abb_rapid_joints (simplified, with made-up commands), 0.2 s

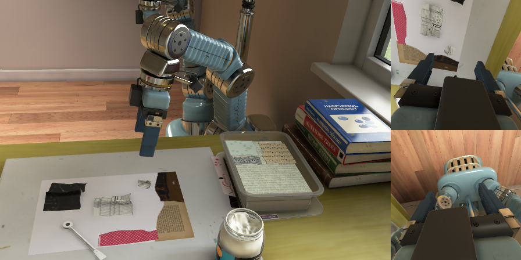R joints -46 23 20 64 -17 112 62, 307 57 881, 0 0 -100, 0 -100 0, 94. L joints 41 9 12 46 -16 105 -38, 378 563 853, 17 3 -99, 1 -100 -3, 90. Torso joints 185. Camera 459 1265 1295, -23 -83 -51, -97 22 8
T_ROB_R: MoveAbsJ [-46.4,23.0,19.7,63.7,-16.9,112.5,62.0], v10, fine, tool0;
T_ROB_R: g_MoveTo 94.0;
T_ROB_L: MoveAbsJ [40.8,9.4,12.0,45.9,-16.2,104.6,-37.7], v10, fine, tool0;
T_ROB_L: g_MoveTo 90.0;
Set_torso [184.6];

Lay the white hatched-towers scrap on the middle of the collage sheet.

T_ROB_L: MoveAbsJ [40.0,7.5,12.2,46.6,-16.4,107.8,-36.9], v150, fine, tool0;
T_ROB_L: g_MoveTo 93.6;
